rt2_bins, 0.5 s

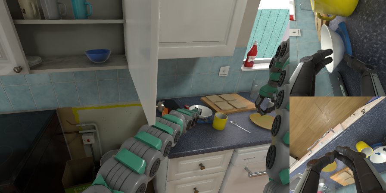R 620 -620 1122, 11 -8 -99, 50 87 -1, 0, tips 0 -6 144, 12 3 146, -12 3 146. L 845 -407 948, 69 -54 -49, -37 32 -87, 26, tips 0 22 146, 12 -20 146, -12 -21 146. Camera 41 -6 1521, 89 -6 -46, -7 -100 0

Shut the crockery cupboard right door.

0 128 128 128 128 128 128 255 128 128 128 128 128 128 128 128 128 122 135 157 145 151 129 194 128 130 128 128 127 128 128 127 128
